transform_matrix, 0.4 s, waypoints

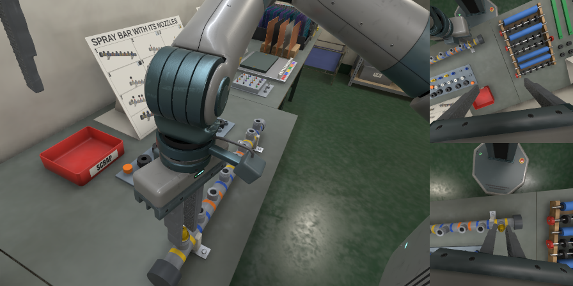R 402 73 100, 0 0 -100, 0 100 0, 25. L 594 222 319, 0 0 -100, 0 100 0, 128. Base. Camera 243 244 470, 45 -65 -61, -77 -63 10
right matrix: -1.000 0.001 0.002 0.402 0.001 1.000 -0.001 0.073 -0.002 -0.001 -1.000 0.100; gripper: 0.025
left matrix: -1.000 0.000 -0.002 0.594 0.000 1.000 -0.001 0.222 0.002 -0.001 -1.000 0.319; gripper: 0.128
base: 0.000 0.000 0.000

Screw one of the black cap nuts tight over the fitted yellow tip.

right matrix: -1.000 -0.015 0.000 0.418 -0.015 1.000 -0.003 0.067 0.000 -0.003 -1.000 0.143
left matrix: -1.000 0.000 -0.003 0.594 0.000 1.000 0.001 0.222 0.003 0.001 -1.000 0.319
